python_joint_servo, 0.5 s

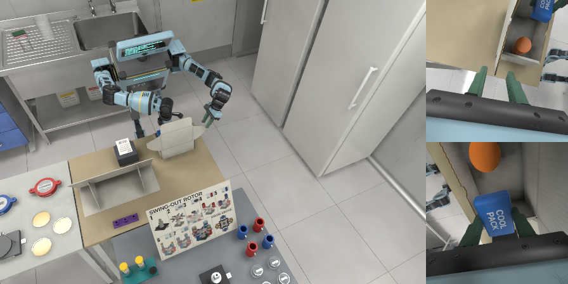R joints 141 5 -107 70 -71 90 -27, 568 -23 141, 1 -13 -99, 100 -3 1, 54. L joints 117 27 -52 57 -89 102 -57, 658 203 210, 3 -49 -87, -100 -3 -1, 37. Torso joints 341. Base. Camera 1697 -305 1483, -55 30 -78, 43 90 5
right.servo_j([2.454, 0.082, -1.860, 1.223, -1.242, 1.564, -0.467])
right.gripper.move(0.054)
left.servo_j([2.040, 0.477, -0.904, 0.992, -1.545, 1.780, -1.002])
left.gripper.move(0.037)
torso.move(0.341)
base.move(0.000, 0.000, 0.000)

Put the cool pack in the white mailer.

right.servo_j([2.422, -0.020, -1.888, 1.064, -1.255, 1.620, -0.534])
right.gripper.move(0.043)
left.servo_j([2.044, 0.473, -0.930, 0.926, -1.562, 1.807, -1.117])
